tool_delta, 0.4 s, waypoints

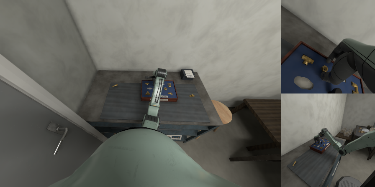R 133 663 641, 0 100 4, 9 -4 100, 21, tips 20 28 149, 21 83 150, 8 53 81, -13 50 73. Base. Camera 1544, 0 80 60, 100 0 0

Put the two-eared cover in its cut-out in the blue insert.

R487498466500500500498t500501500i500500500m500498506r500499506 B500500500
